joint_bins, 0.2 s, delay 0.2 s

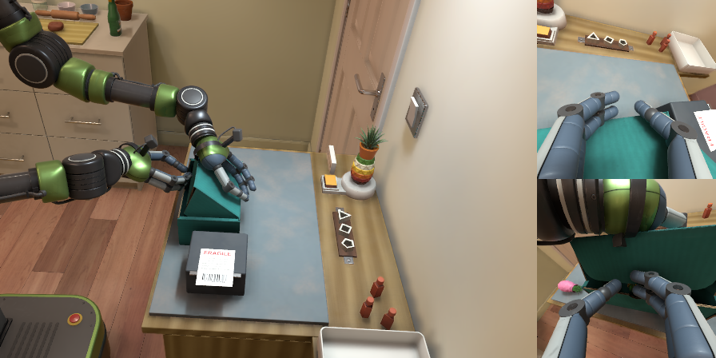R joints -25 -6 91 71 -37 39, 553 59 980, 82 31 -48, 27 -95 -15, 13, tips 0 -16 145, 12 14 146, -12 15 147. L joints -7 18 65 70 -61 44, 699 22 966, 67 -34 -66, -25 -94 24, 21, tips 0 20 146, 12 -18 146, -12 -18 147. Torso joints 777. Base. Camera 664 -733 1624, 9 77 -63, 100 -4 8

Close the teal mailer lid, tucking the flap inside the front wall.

129 121 135 127 127 129 33 128 128 128 128 129 128 128 128 128 127 123 126 145 136 92 44 128 128 128 128 128 128 128 128 128 128 128 128 128
